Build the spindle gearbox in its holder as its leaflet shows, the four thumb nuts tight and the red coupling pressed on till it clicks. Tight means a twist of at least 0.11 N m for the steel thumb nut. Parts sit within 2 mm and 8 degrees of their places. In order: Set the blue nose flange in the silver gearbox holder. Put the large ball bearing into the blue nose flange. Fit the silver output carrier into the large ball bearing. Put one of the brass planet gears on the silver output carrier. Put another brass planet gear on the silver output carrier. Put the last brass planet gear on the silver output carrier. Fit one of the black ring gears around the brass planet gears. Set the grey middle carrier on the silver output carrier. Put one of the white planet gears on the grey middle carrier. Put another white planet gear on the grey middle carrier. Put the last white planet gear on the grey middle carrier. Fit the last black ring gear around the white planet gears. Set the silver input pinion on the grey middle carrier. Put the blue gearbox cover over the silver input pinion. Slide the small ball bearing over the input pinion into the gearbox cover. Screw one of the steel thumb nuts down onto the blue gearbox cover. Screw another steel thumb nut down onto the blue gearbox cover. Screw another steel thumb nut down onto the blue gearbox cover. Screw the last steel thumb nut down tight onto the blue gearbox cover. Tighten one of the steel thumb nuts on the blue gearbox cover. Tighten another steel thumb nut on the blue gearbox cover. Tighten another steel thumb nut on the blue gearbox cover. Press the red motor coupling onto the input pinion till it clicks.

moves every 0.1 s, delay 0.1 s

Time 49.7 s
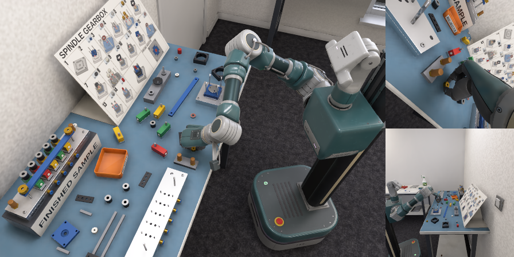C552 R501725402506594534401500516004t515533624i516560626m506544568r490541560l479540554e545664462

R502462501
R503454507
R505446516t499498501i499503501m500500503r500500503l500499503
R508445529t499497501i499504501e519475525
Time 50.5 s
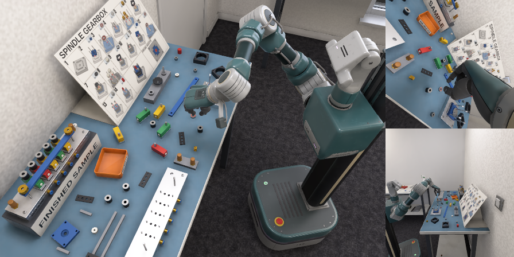C552 R505692419506594533401500517003t515534624i516560626m506544571r490541564l479539558e557649477

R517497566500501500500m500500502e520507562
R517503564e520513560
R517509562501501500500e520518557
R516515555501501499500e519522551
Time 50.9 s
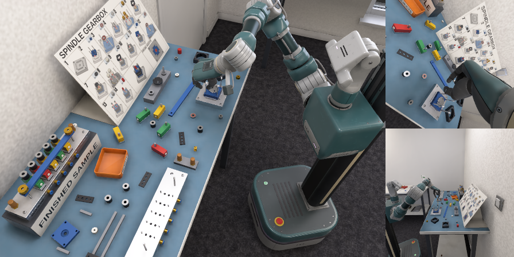C552 R511689446506594533402500518003t515534624i516560626m506543574r490541566l478539559e566651502

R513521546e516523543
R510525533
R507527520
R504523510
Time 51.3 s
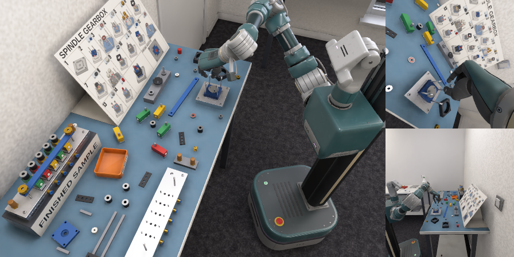C552 R516697465507594533402500519003t515534624i516560626m506543574r490541566l478539560e572660520

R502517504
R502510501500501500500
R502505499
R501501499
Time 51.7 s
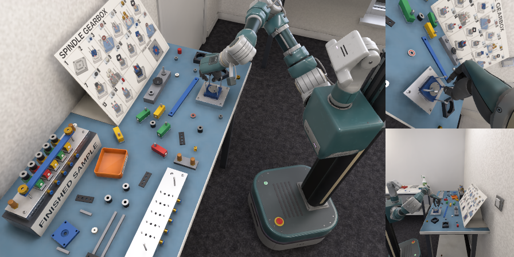C552 R517705469507594533402500519003t515534624i516560626m506543574r490541566l478539560e572664524

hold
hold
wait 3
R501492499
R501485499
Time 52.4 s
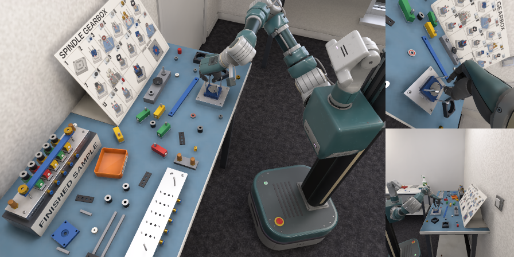C552 R517705468507594533402500520003t515534624i516560626m506543574r490541566l478539560e572664524

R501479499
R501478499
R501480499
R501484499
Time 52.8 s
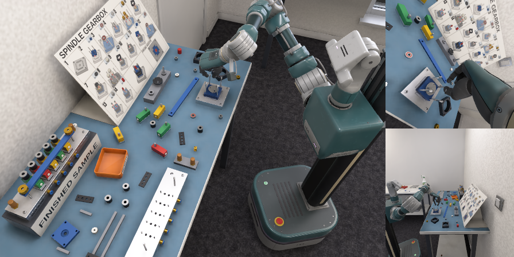C552 R517698469507594533402500520003t515534624i516560626m506543574r490541566l478539560e573662523

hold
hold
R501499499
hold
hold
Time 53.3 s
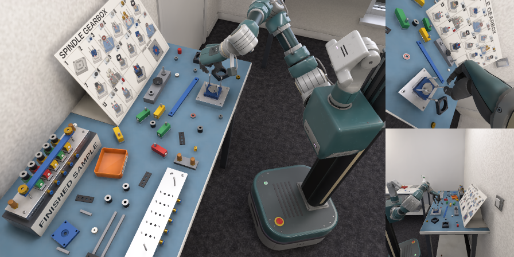C552 R517694468507594533402500520003t515534624i516560626m506543574r490541566l478539560e574661522

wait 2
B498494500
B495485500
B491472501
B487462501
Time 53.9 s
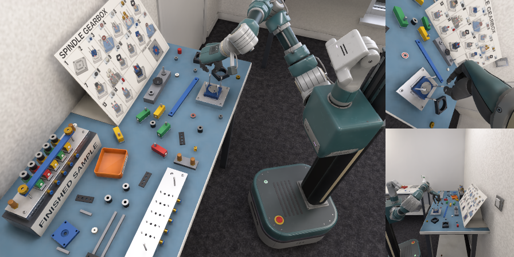C552 R517694471507594534402500520003t515534624i516560626m506543574r490541566l478539560e574661524

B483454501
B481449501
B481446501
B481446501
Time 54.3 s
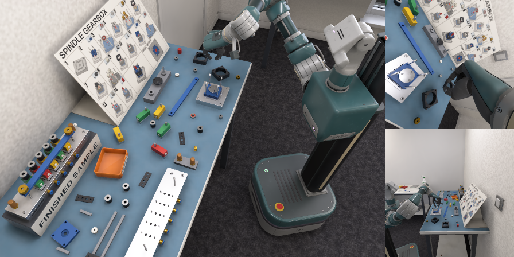C552 R521694491507594533402500520003t515534624i516560626m506543574r490541566l478539560e577661542

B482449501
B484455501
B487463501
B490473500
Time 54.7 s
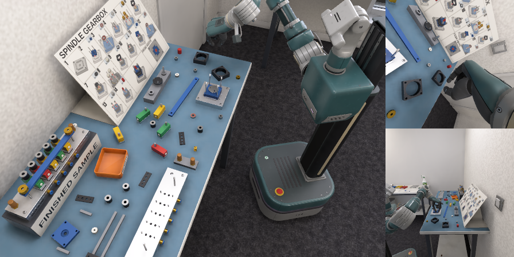C552 R524694512507594533402500519003t515534624i516560626m506543574r490541566l478539560e580661563

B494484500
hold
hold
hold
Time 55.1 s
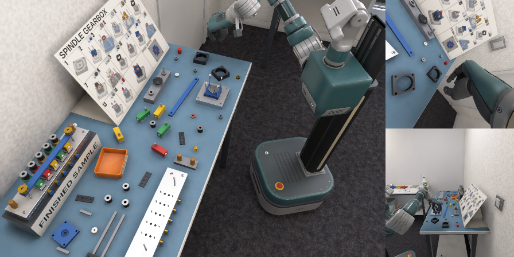C552 R525694517507594533402500519003t515534624i516560626m506543574r490541566l478539560e582661571

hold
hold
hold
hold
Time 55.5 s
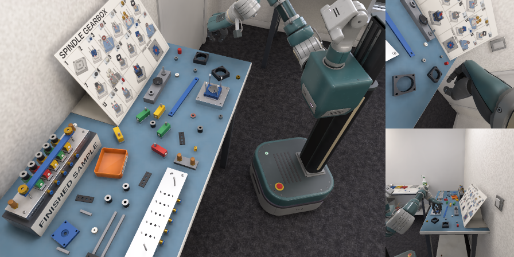C552 R525694517507594533402500519003t515534624i516560626m506543574r490541566l478539560e582661571

hold
R500500490500497500500t500495500i499504500
R498500479499494500500t500491500i499508500
R496500465499490500500
R494500456499487501500t500496500
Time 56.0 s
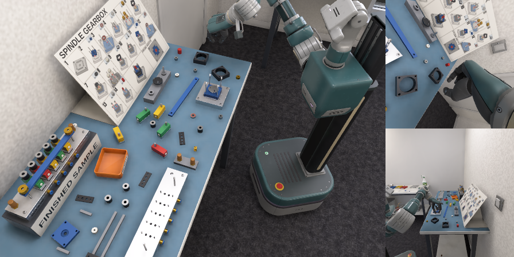C552 R525694514506594533401501516010t515529624i515564625m506544574r490541566l478539560e580660569

R493501446498484501500e484490473
R491501439497481500500e482490469
R491500435497480500500
R490501433497479500500
